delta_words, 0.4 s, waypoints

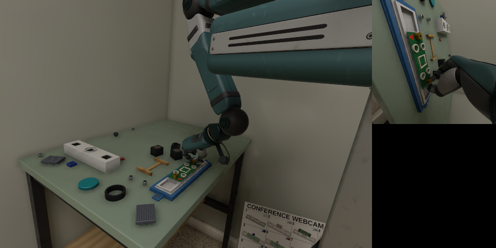R 54 294 610, 15 83 53, -96 -1 29, 1, tips 15 36 123, 16 60 124, 6 44 71. Base. Camera 1133, 2 26 96, 100 -8 0

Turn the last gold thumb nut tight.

R left 2 down 1 near 2 tipnear 13 cw 15 tipleft 6 close 1t502510498i501493498m500500495 B500500500
